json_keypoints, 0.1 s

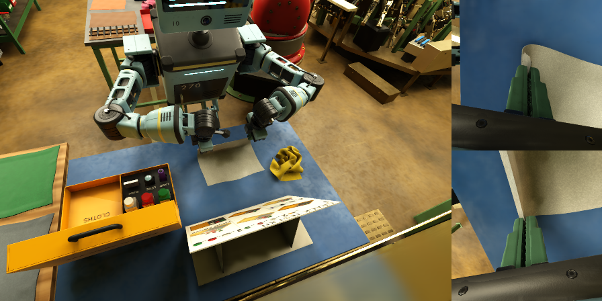R 433 -82 77, -26 0 -97, 97 0 -26, 2. L 430 139 77, -28 0 -96, 96 1 -28, 2. Base. Camera 991 -206 812, -56 23 -80, 31 95 6
{"right": {"points": [464.2, -81.7, 192.5, 422.6, -81.8, 79.5, 443.8, -81.7, 73.8]}, "left": {"points": [463.4, 139.1, 192.8, 440.7, 139.3, 74.5, 419.7, 139.0, 80.5]}, "base": [0.0, 0.0, 0.000]}

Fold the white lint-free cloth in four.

{"right": {"points": [479.8, -81.7, 194.2, 435.1, -81.4, 82.4, 454.2, -81.3, 76.6]}, "left": {"points": [477.9, 138.9, 194.4, 450.7, 139.5, 77.1, 430.6, 139.3, 83.6]}}
